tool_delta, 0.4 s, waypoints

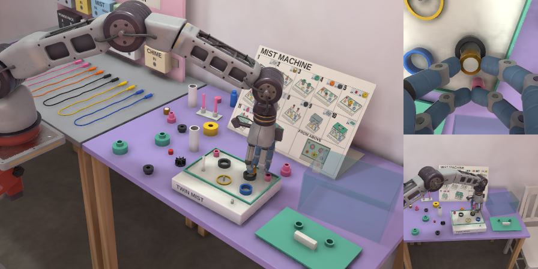R 179 792 1106, -1 100 0, 41 0 91, 18, tips 18 -17 146, 18 18 146, -18 6 142, -18 -7 142. Base. Camera 1634, 1 53 85, 100 -3 0

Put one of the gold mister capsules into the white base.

R505500508500500500485t500510496i500485495m500496498r500504498
